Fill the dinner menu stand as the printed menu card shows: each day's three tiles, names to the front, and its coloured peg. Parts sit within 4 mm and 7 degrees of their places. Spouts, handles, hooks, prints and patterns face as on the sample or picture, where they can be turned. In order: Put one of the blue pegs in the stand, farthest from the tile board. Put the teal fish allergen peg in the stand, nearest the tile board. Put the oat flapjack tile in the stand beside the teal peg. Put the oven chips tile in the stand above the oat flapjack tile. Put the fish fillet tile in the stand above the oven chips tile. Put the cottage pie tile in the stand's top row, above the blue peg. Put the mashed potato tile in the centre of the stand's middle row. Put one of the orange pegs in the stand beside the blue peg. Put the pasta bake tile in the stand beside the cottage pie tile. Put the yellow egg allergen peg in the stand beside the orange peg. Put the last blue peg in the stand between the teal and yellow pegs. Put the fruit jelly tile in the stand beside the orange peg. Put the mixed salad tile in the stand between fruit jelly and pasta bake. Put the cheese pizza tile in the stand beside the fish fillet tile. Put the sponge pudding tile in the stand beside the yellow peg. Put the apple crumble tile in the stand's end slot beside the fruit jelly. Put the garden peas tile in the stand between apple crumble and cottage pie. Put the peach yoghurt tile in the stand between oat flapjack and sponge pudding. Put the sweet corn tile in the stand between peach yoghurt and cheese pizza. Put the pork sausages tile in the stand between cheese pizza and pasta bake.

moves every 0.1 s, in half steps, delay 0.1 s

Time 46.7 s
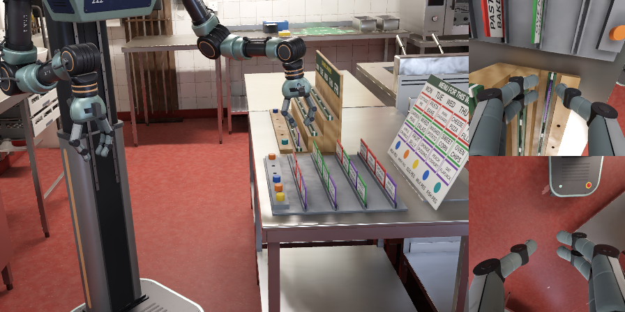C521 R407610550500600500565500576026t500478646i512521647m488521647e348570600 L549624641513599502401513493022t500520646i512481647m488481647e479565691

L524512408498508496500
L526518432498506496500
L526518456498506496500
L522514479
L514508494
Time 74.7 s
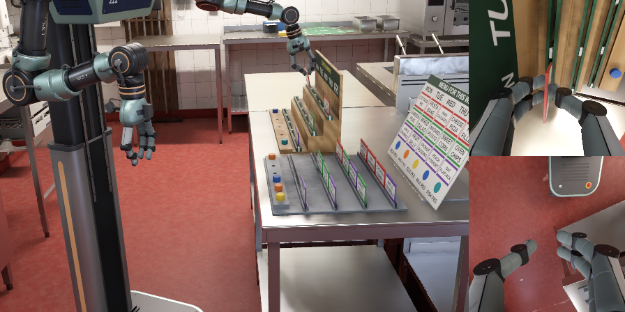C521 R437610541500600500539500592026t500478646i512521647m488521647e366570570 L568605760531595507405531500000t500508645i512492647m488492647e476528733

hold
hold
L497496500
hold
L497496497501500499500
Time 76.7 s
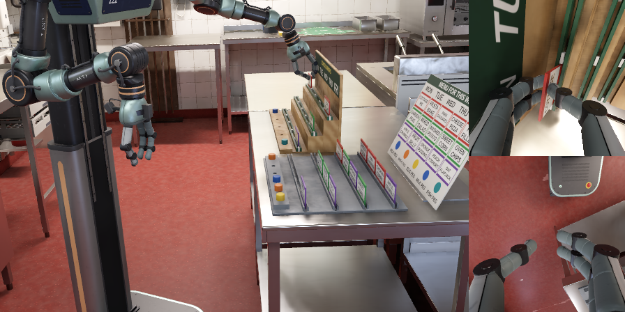C521 R437610541500600500539500592026t500478646i512521647m488521647e366570570 L571609760543590505411544489000t500508645i512492647m488490647e474530733

L497500497501494496500t500501500i500501500m500501500
L496500499501496487500t500502500i500499500m500499500
L494500500500498482500t500503500i500497500m500498500
L494500500500502482500t500504500i500496499m500497499
L497498500499504483500t500506500i500494499m500495499
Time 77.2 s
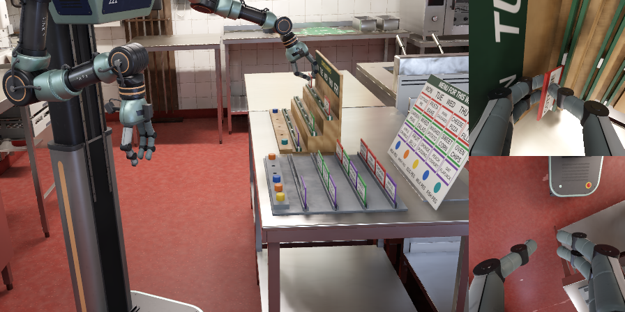C521 R437610541500600500539500592026t500478646i512521647m488521647e366570570 L570610760550586507415551486005t500510645i512491647m488488648e470529736

L496498499499502489500i500495500m500497499
Li500497500
Lt500501500m500501500
L499496499
L499496499500502500500m500501500
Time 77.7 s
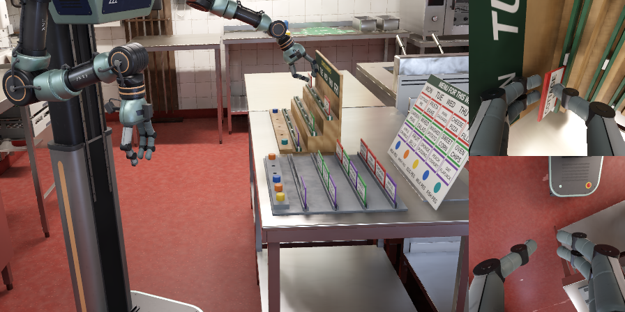C521 R437610541500600500539500592026t500478646i512521647m488521647e366570570 L570610760557582506419557488015t500516645i512485646m488485647e467527738

L497492500500508500500
L497484500500514500500
L497474500
L494470500500504500500
L489470498500502506500
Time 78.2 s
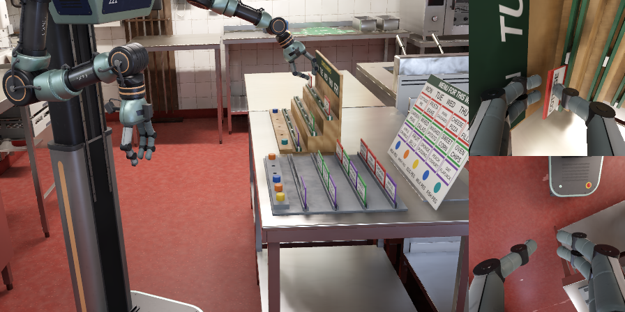C521 R437610541500600500539500592026t500478646i512521647m488521647e366570570 L570606760557582502418557493014t500516645i512485646m488485647e468523740

L484474497501500511500
L489484498
hold
hold
L494500486t500504500i500496500m500496500
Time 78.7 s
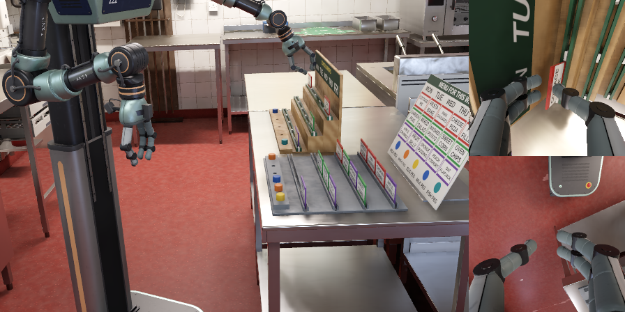C521 R437610541500600500539500592026t500478646i512521647m488521647e366570570 L569603760553585503415553493014t500516645i512485646m488485647e468517742

L490502469500500503500
L486504441500502506500
L483508417500502506500
L479510401500502506500
L480512393499500507500
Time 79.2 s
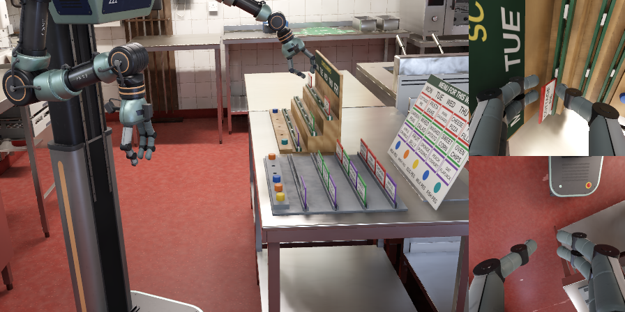C521 R437610541500600500539500592026t500478646i512521647m488521647e366570570 L566605746550587502413550494022t500520645i512481647m488481647e468514743

L482512392500500508500
L482510395500502508500
L482506392499502507500
L483504393499500507500
L485504392500502506500
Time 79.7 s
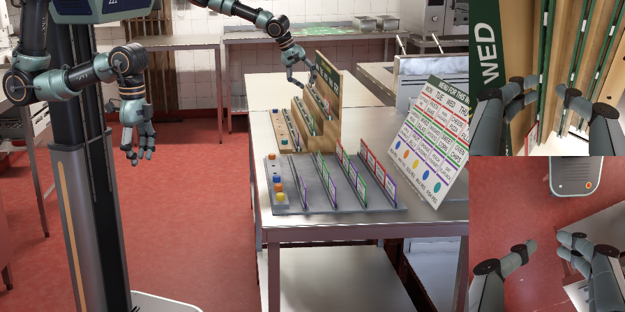C521 R437610541500600500539500592026t500478646i512521647m488521647e366570570 L562608720544590502410544495022t500520645i512481647m488481647e465526740

L486504390502502507500
L489504390500502508500
L489504390499502507500
L489504390499500507500
L487504392500500508500
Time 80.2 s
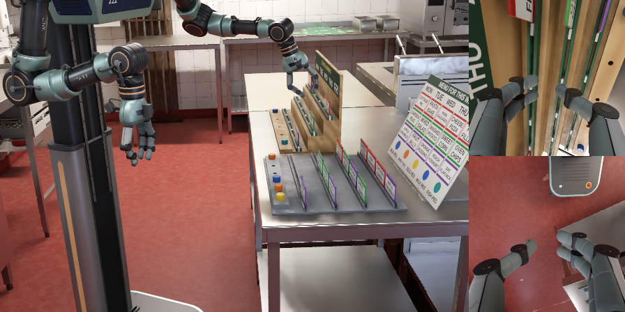C521 R437610541500600500539500592026t500478646i512521647m488521647e366570570 L559610691538593502408538496022t500520645i512481647m488481647e464550722

L489506390500502508500
L490508391500502508500
L492512393499502507500
L492514390499502507500
L493514391500502508500
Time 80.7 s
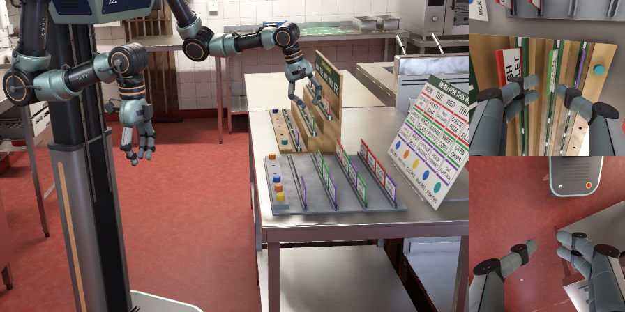C521 R437610541500600500539500592026t500478646i512521647m488521647e366570570 L557613659530595501405530497022t500520645i512481647m488481647e466567687

L496516391499500507500
L495518395500500506500
L495520395500502506500
L498522398499502507500
L499524397499502507500
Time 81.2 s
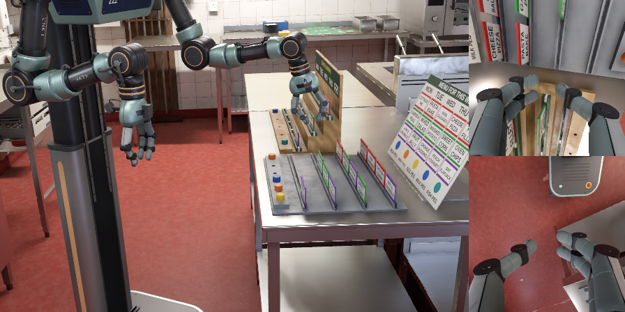C521 R437610541500600500539500592026t500478646i512521647m488521647e366570570 L556618630523597501403524499022t500520645i512481647m488481647e470567659

L499526397499502507500
L499528402499500507500
L502526418499500507500
L500522435
L499516459499502501500
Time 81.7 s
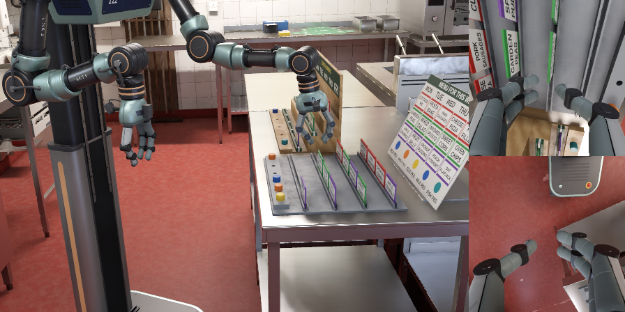C521 R437610540500600500539500592026t500478646i512521647m488521647e366570570 L556626606517599501401517499022t500520645i512481647m488481647e476559643

L498512479
L498504493499500501500
hold
L499498501
hold
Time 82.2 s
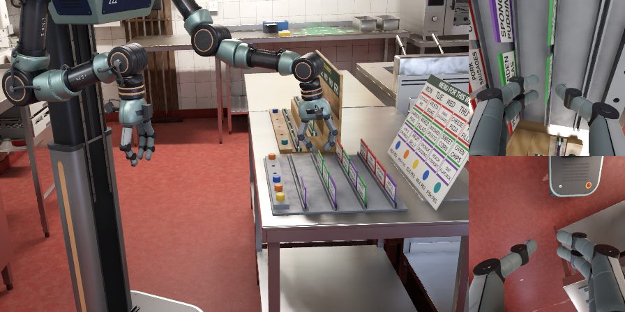C521 R437610541500600500539500592026t500478646i512521647m488521647e365570570 L556628600515599500401515500022t500520645i512481647m488481647e480555639

L499500501t500496500i500504500m500505500
L501514501i500505500m500506500
L503528503t500496500i500505500m500506500
L502534504t500496500i500505500m500506499
L500528503t500496500i500505500m500506499
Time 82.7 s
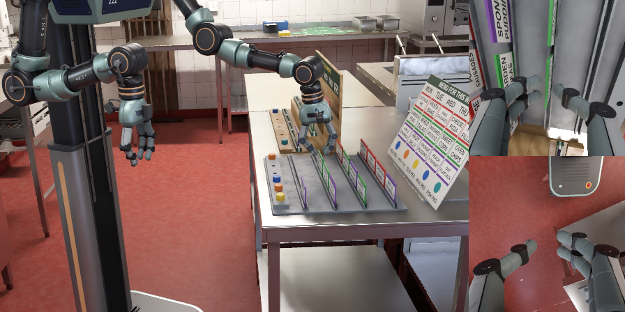C521 R437610541500600500539500592026t500478646i512521647m488521647e366570570 L557633600515599500401515500013t500516645i512486647m488487647e482553639

L499516501t500496500i500505500m500505500
L499506501500498497500t500496500i500505500m500505500
Lt500496500i500505500m500504500
L497494503t500496500i500505500m500501500
L497484503t500498499i500502499m500503499
